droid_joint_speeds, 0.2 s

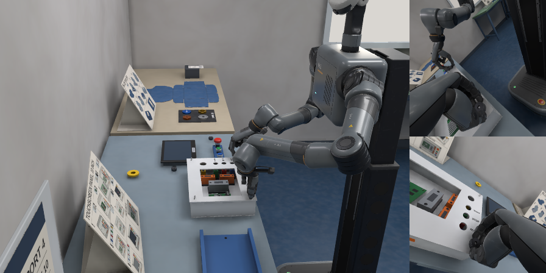R joints -13 29 -41 126 -19 -78 62, 409 -158 93, 0 0 -100, 97 -26 0, 16, tips 16 30 123, 25 63 124, 6 61 124, -13 42 57. L joints 30 65 -54 116 95 -60 -64, 411 154 93, -1 1 -100, 27 96 1, 16, tips 17 -30 123, 25 -63 124, 6 -61 124, -13 -42 56. Torso joints 763. Base. Camera 685 1498 928, -7 -91 -41, -100 7 1

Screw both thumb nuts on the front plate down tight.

[0.18, -1.08, 0.01, -0.65, -0.98, -1.26, 1.39, 0.99, -0.004, -0.019, 0.005, 0.004, 0.010, 0.002, 0.000, 0.000, 0.000, -0.001, 0.007, -0.006, 0.61, -0.58, -0.29, -0.63, 0.32, -1.37, -1.72, 0.99, -0.004, 0.017, 0.008, 0.004, -0.010, 0.001, 0.000, -0.008, 0.000, -0.001, -0.006, 0.000, 0.001, 0.000, 0.000, 0.00]
